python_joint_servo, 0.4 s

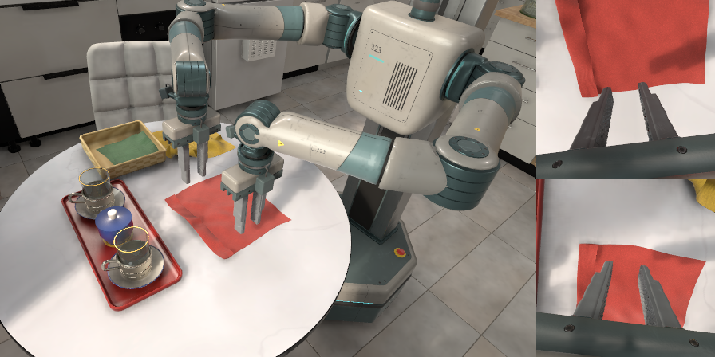R joints 91 33 -92 92 -89 89 -31, 655 -173 799, 0 0 -100, -100 1 0, 36. L joints 92 17 -92 85 91 -88 -22, 654 33 798, 1 0 -100, -100 0 -1, 36. Torso joints 544. Camera 1058 428 1409, -58 -50 -64, -72 69 11
right.servo_j([1.594, 0.574, -1.602, 1.604, -1.557, 1.548, -0.535])
right.gripper.move(0.036)
left.servo_j([1.599, 0.296, -1.614, 1.478, 1.593, -1.531, -0.389])
left.gripper.move(0.036)
torso.move(0.544)

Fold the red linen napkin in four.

right.servo_j([1.591, 0.580, -1.602, 1.625, -1.557, 1.547, -0.520])
left.servo_j([1.596, 0.301, -1.614, 1.502, 1.591, -1.531, -0.371])
